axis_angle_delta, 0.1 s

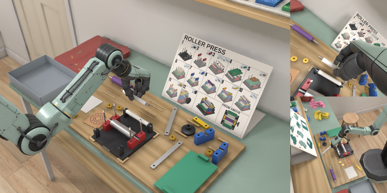R 655 131 165, -5 -2 -100, 97 23 -5, 10, tips 19 41 148, 31 70 150, 8 70 149, -13 50 72. Base. Camera 174 -765 965, 40 67 -62, 84 -54 -4

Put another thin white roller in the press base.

position: -4.8 -1.9 0.2; rotation: -0.11 0.99 0.00 3.4; gripper: 0.0; thumb: 0.2 1.5 -0.5; index: -0.1 -0.9 -0.3; middle: 0.0 -0.7 -0.3; ring: 0.0 0.0 -0.2
base: 0.0 0.0 0.0
